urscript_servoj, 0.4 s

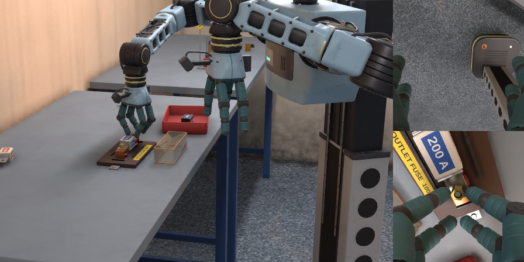R joints 97 56 -114 108 88 -72 102, 449 -239 904, 0 0 -100, 64 -77 0, 15, tips 18 -16 131, 19 16 130, -19 9 128, -19 -9 128. L joints 104 86 -81 121 -77 109 -53, 362 359 1106, 0 0 -100, 0 -100 0, 112, tips 19 66 131, 19 -66 131, -19 -66 131, -19 66 131. Torso joints 721. Base. Camera 712 1545 1466, -23 -93 -30, -97 24 0
servoj([1.6958, 0.9791, -1.9816, 1.8888, 1.5383, -1.2525, 1.7745]) # right
rq_move(221) # right
set_thumb([0.018, -0.016, 0.131]) # right
set_index([0.019, 0.016, 0.130]) # right
set_middle([-0.019, 0.009, 0.128]) # right
set_ring([-0.019, -0.009, 0.128]) # right
servoj([1.8101, 1.5053, -1.4189, 2.1089, -1.3502, 1.8958, -0.9295]) # left
rq_move(0) # left
set_thumb([0.019, 0.066, 0.131]) # left
set_index([0.019, -0.066, 0.131]) # left
set_middle([-0.019, -0.066, 0.131]) # left
set_ring([-0.019, 0.066, 0.131]) # left
set_torso([0.721])
set_base([0.000, 0.000, 0.0000])

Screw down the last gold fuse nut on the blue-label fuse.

servoj([1.6939, 0.9451, -1.9792, 1.8021, 1.5692, -1.2538, 0.5782]) # right
set_index([0.019, 0.016, 0.131]) # right
set_middle([-0.019, 0.014, 0.130]) # right
set_ring([-0.019, -0.014, 0.130]) # right
